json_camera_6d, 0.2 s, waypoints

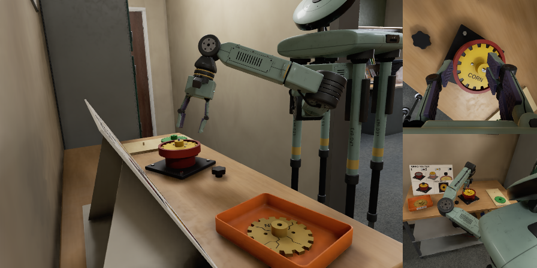R -32 -28 870, -25 97 6, -96 -26 14, 56. Camera 317, -5 -97 -22
{"arm": {"position": [-0.032, -0.028, 0.870], "rotation": [-0.153, 0.022, -0.988, -0.956, -0.259, 0.142], "gripper": 0.056}}

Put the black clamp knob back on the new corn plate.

{"arm": {"position": [-0.009, -0.024, 0.850], "rotation": [0.216, 0.131, -0.968, -0.956, -0.174, -0.237], "gripper": 0.056}}
